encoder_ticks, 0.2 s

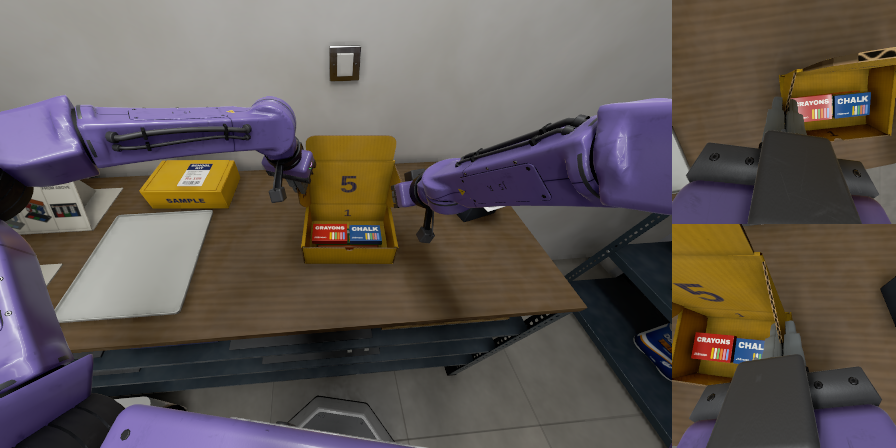R joints 155 -5 15 110 60 -2 -64, 596 -91 158, 64 23 -73, 35 -94 1, 6. L joints 132 36 54 100 -55 -72 67, 577 151 181, 37 -5 -93, -16 -99 -1, 6. Torso joints 717. Base. Head 7 49. Camera 128 9 580, 65 8 -76, 12 -99 0
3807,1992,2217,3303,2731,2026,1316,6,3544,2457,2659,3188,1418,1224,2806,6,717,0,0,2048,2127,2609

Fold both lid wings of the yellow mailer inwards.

3794,2008,2301,3348,2673,2258,1363,0,3593,2410,2612,3245,1342,1266,3031,0,717,0,0,2048,2127,2609
